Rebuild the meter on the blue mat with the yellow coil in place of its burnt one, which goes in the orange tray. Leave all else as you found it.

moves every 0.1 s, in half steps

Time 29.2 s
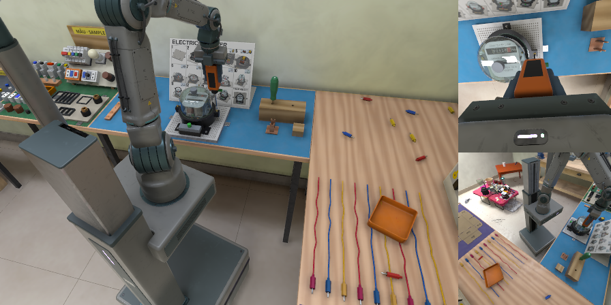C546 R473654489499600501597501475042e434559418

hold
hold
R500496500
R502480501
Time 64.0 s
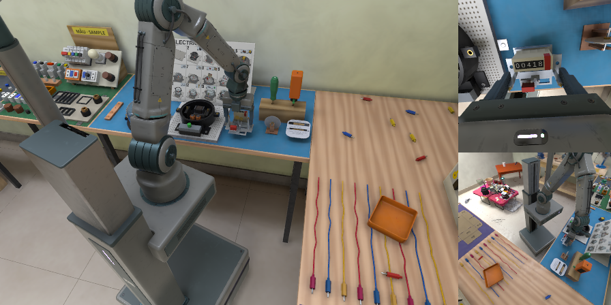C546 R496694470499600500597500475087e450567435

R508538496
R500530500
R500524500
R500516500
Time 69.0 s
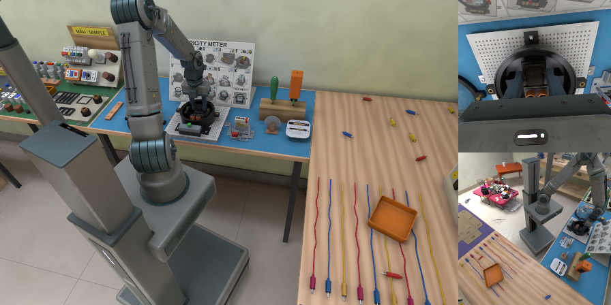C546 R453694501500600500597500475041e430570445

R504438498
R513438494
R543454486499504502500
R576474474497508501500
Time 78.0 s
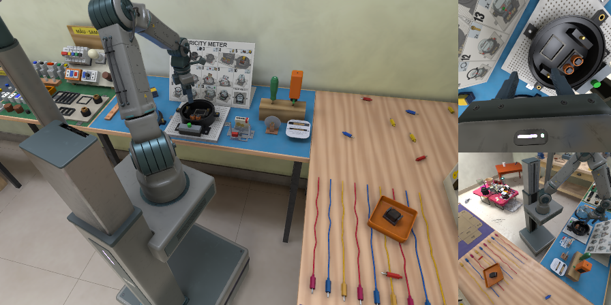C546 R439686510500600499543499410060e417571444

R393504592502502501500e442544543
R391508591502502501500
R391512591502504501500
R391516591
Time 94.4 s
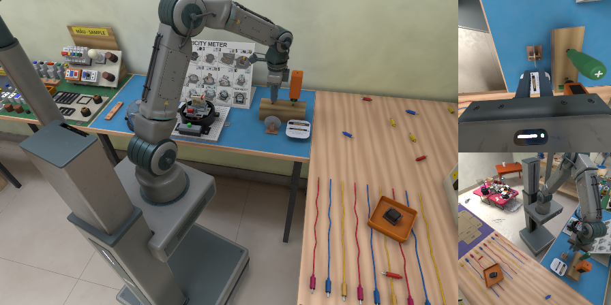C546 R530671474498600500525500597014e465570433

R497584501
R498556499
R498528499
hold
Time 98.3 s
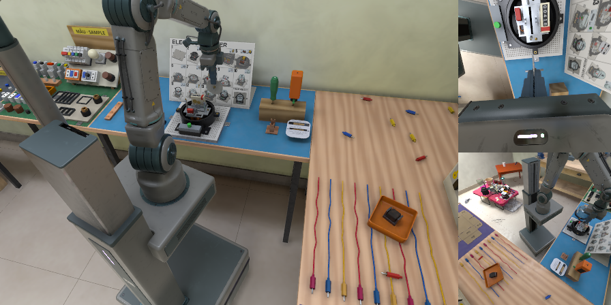C546 R470656489500600500525500597000e439558417

R387498528499500502500
R402520524
R426544517
R457570510
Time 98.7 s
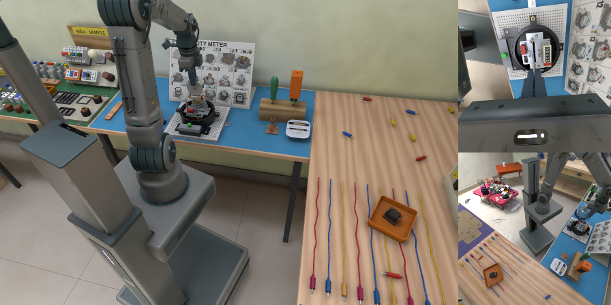C546 R452661493500600499525501597000e435558418

R485586504
R500576500e495514543
R503552499
R500524500
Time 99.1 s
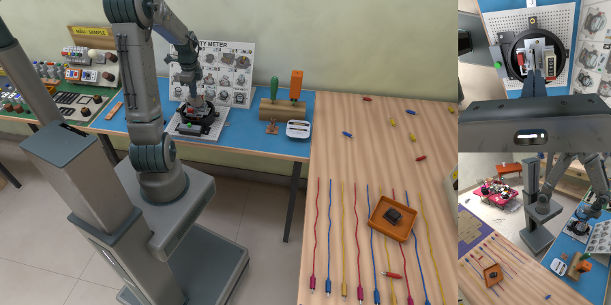C546 R451675493499600499525501597000e435561427

R501508498
hold
hold
R499512502
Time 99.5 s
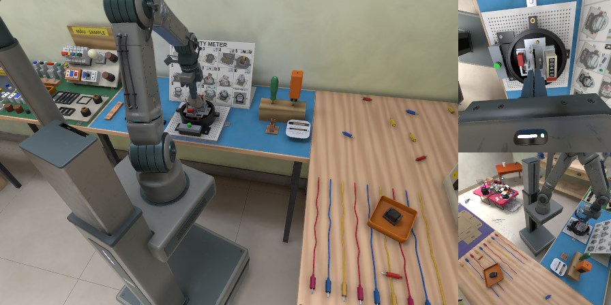C546 R451676493499600500525501597000e435561427

R499524502
R500530500
R501524498
R501520498
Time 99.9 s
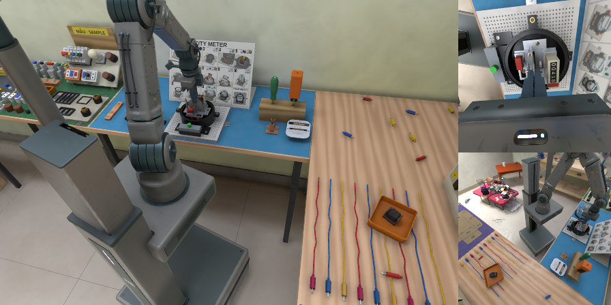C546 R451681493499600499525501597000e435563430

R500518500
R500514500
R500508500
hold
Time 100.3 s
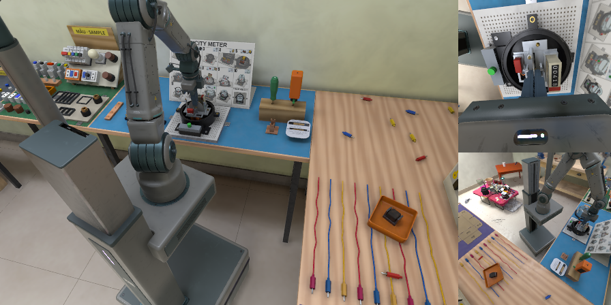C546 R451684493499600499525501597000e435564432

hold
R500500500500500500514
hold
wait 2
R500496500
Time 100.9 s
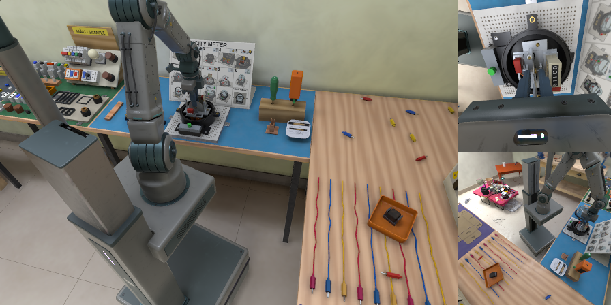C546 R451684493499600499525501597014e435564432

R500480500
R503462499
R509448497500504500500
R519448493500510500540
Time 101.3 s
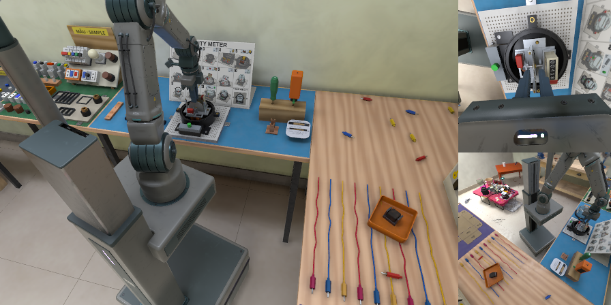C546 R452677493499600499526501596014e435562428

R549464485500522500540
R583484474500536500540
R609502463500546500540
R623512457500552500535
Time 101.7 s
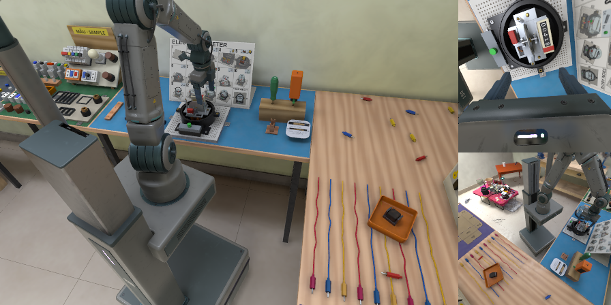C546 R467673488499600500548500588094e439560424

R627520455498556499500
R628526453498558499500
R626528452500556500500e536518532
R626528452501556498500
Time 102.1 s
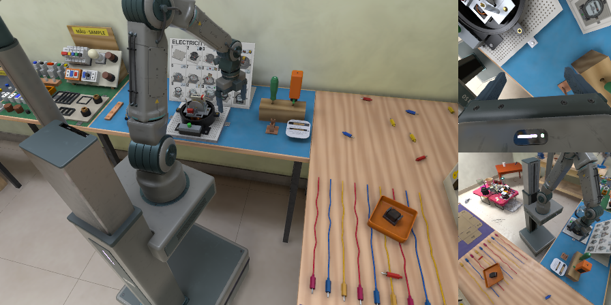C546 R493677478499600500579501561108e447563429

R627528455501556498500
R627528458498556499500
R629528462498556499500
R629528469500554500500
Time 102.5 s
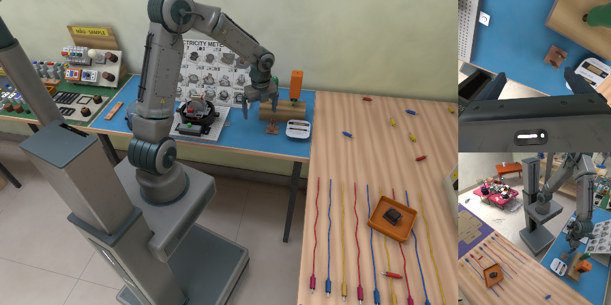C546 R519683469499600500597501525108e459570437

R631530477501554498500
R630530486501554498500
R617530494500548500500e573568542
R598530501500540500500
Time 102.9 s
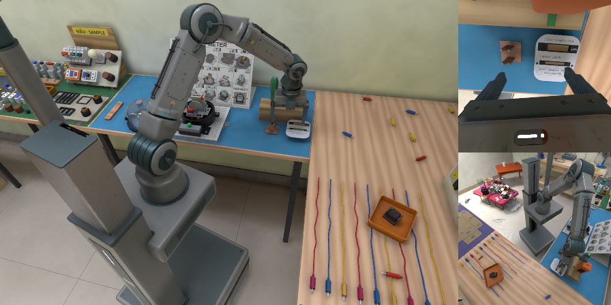C546 R546690465499600500599501487108e476583445

R563532504499526497500
R529532503499512497500
R509520501
hold
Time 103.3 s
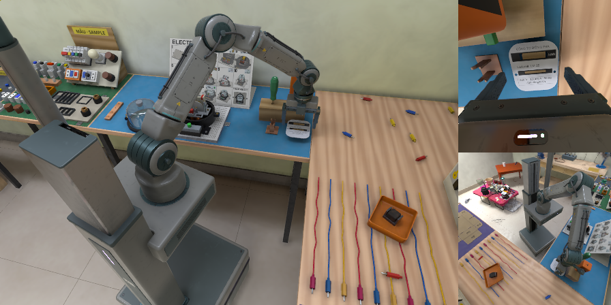C546 R555696466499600500597500475108e482590448

hold
hold
hold
R500518500
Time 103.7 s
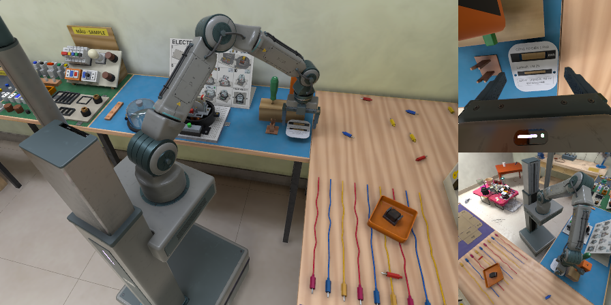C546 R555696466500600500597500475108e482590448

R500536500
R500542500
R500534500
R498522499
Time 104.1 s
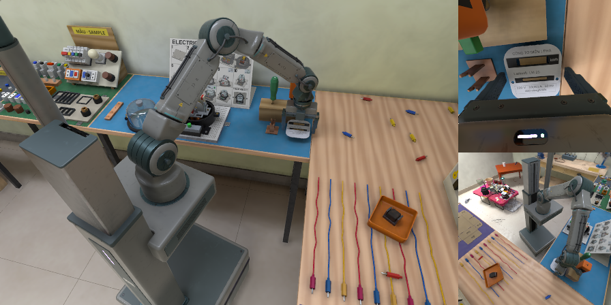C546 R555703466500600500597500475108e485594450

R500512500
R500504500
hold
R500500500500500500480
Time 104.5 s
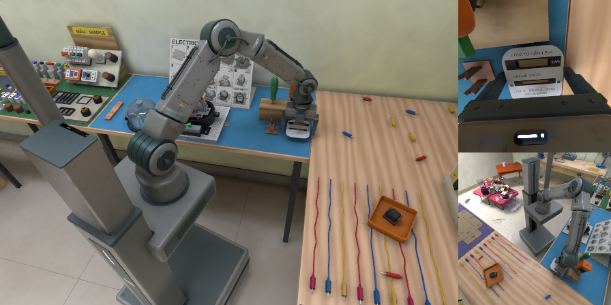C546 R555705466500600500597500475108e485594450

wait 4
R500498500500500500496
hold
hold
R500500500
hold
R500492500
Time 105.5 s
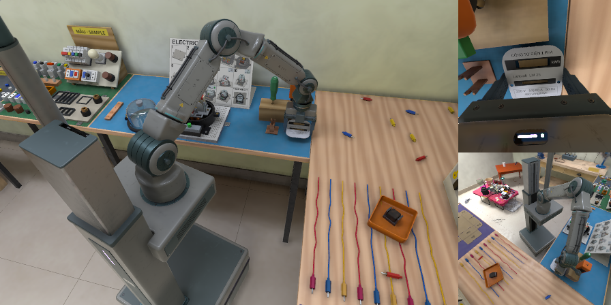C546 R555705466500600500597500475091e485594450

R497480501
R492464502
R479454505
R456442511
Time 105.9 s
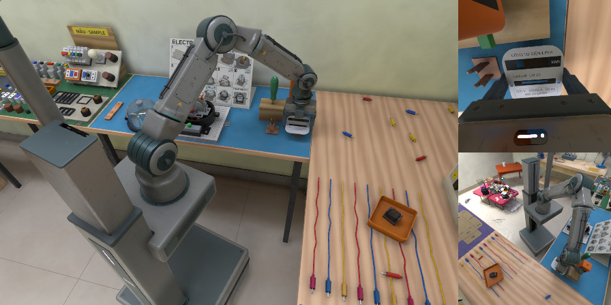C546 R553698466500600500597500475091e482590448

R433436518
R410444524e422444491
R395458528e416450492
R385466531e415452486
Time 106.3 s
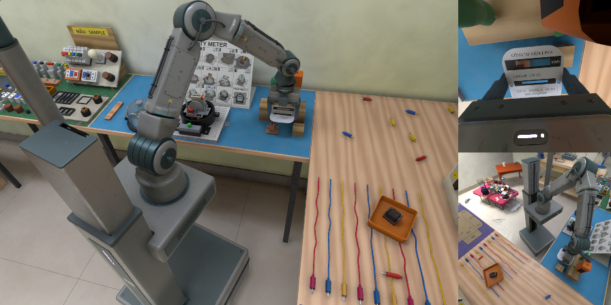C546 R536687471500600500597500475091e467579446

R385468531e420456480
R386470530e423460475
R385470531e428462471
R385470531e431466466
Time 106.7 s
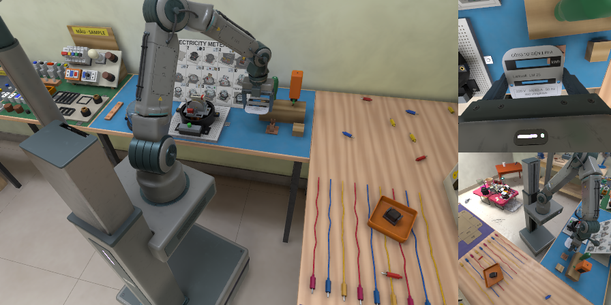C546 R512681478500600500597500475091e450570441

R386470530e436470462
R386470530e442474461
R385470531e449476461
R385476531e454480464
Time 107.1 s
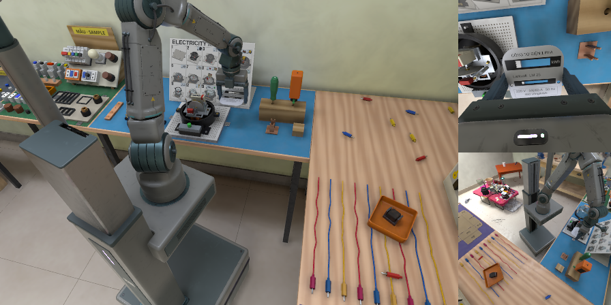C546 R488674484500600500597500475091e438564433

R383484530e460486470
R382492532e462490477
R385498531e464494485
R397506527
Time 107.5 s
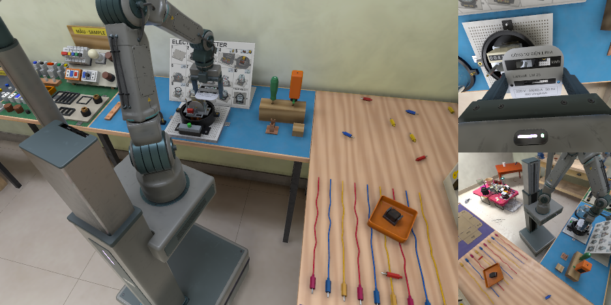C546 R464672491500600499597500475091e429562428

R415514522
R448526513
R477530506
R496520502
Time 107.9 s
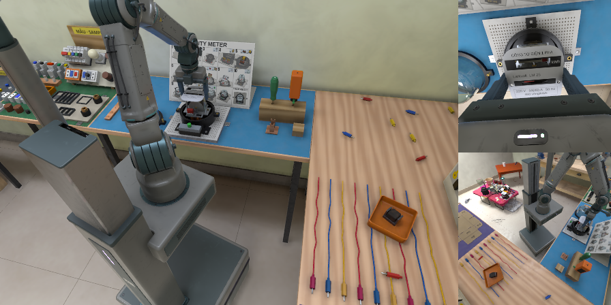C546 R451677494500600499597500475091e425563431

hold
R500500500
hold
R500502500
R500510500500502500500
